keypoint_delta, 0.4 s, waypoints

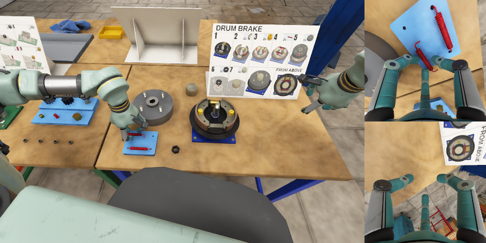R 434 403 367, 18 91 38, 79 -36 50, 56, tips 0 -36 146, 31 18 147, -31 18 147. L -192 532 337, -1 100 0, -5 0 -100, 30, tips 0 23 147, 20 -12 146, -20 -12 147. Base. Head 13 54. Camera 568, 0 81 59, 100 0 0

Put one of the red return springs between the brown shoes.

R500500500503498502496502498t500500500i500500500m500500500 L506486485500500495501500504t500500500i500500500m500501500 B500500500
